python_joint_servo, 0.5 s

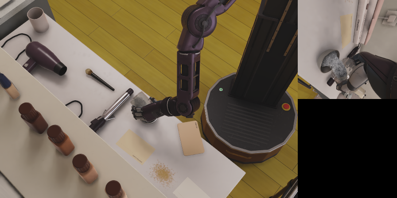R joints 64 34 -120 52 -136 73 -122, 472 -442 74, -53 -66 -53, 84 -50 -22, 57, tips 13 5 105, 17 74 106, 3 75 105, -10 74 102, -23 71 92. Torso joints 857. Camera 992 -213 1192, -44 -18 -88, -32 95 -3
arm.servo_j([1.114, 0.593, -2.103, 0.899, -2.378, 1.273, -2.136])
arm.gripper.move(0.057)
arm.move_thumb(0.013, 0.005, 0.105)
arm.move_index(0.017, 0.074, 0.106)
arm.move_middle(0.003, 0.075, 0.105)
arm.move_ring(-0.010, 0.074, 0.102)
arm.move_little(-0.023, 0.071, 0.092)
torso.move(0.857)

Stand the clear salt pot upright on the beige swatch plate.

arm.servo_j([1.099, 0.525, -2.136, 0.830, -2.387, 1.340, -2.180])
arm.gripper.move(0.043)
arm.move_thumb(0.013, 0.021, 0.104)
arm.move_index(0.018, 0.065, 0.106)
arm.move_middle(0.003, 0.070, 0.104)
arm.move_ring(-0.010, 0.071, 0.102)
